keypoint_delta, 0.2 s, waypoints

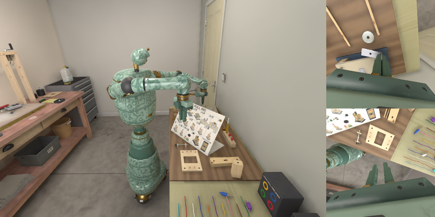R 93 413 758, 0 100 0, 53 0 -85, 17. L 410 646 1557, 0 100 0, 57 0 82, 2. Base. Camera 765, -2 41 91, 100 5 0

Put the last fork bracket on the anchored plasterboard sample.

R500500500 L507489478490500498510500500 B500500500
